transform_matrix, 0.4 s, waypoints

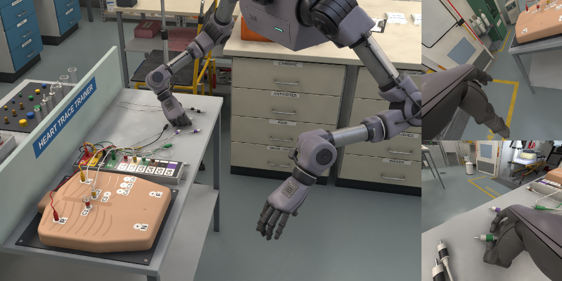R 148 -390 -3, -48 4 -87, 25 96 -10, 10, tips 16 29 108, 22 64 109, 5 44 75, -11 40 66, -27 38 59. L 329 383 140, 0 0 -100, -100 0 0, 96, tips 15 12 123, 26 -105 124, 5 -106 125, -16 -106 122, -40 -102 103. Base. Camera 1007 1070 1044, -46 -69 -56, -83 56 -1
right matrix: -0.838 0.254 -0.483 0.148 0.271 0.962 0.036 -0.390 0.474 -0.101 -0.875 -0.003; gripper: 0.010; thumb: 0.016 0.029 0.108; index: 0.022 0.064 0.109; middle: 0.005 0.044 0.075; ring: -0.011 0.040 0.066; little: -0.027 0.038 0.059
left matrix: 0.000 -1.000 0.000 0.329 -1.000 0.000 0.000 0.383 0.000 0.000 -1.000 0.140; gripper: 0.096; thumb: 0.015 0.012 0.123; index: 0.026 -0.105 0.124; middle: 0.005 -0.106 0.125; ring: -0.016 -0.106 0.122; little: -0.040 -0.102 0.103
base: 0.000 0.000 0.000

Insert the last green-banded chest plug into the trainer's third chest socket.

right matrix: -0.837 0.253 -0.486 0.148 0.272 0.962 0.031 -0.390 0.475 -0.106 -0.874 -0.005; gripper: 0.003; thumb: 0.016 0.033 0.109; index: 0.022 0.057 0.109; ring: -0.011 0.041 0.067; little: -0.027 0.037 0.060
base: 0.001 0.000 0.000
